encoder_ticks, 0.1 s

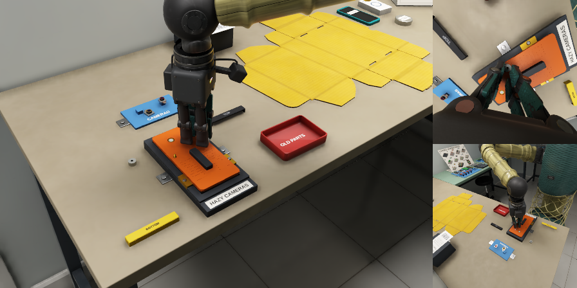R joints 108 19 72 92 -73 -79 -159, 758 62 50, 0 -1 -100, -73 68 0, 14. Torso joints 470. Base. Camera 205 328 536, 67 -37 -64, -48 -88 1
3280,2270,2872,3094,1220,1148,237,14,470,0,0,2048

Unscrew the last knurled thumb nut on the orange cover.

3290,2269,2857,3093,1226,1161,423,29,470,0,0,2048
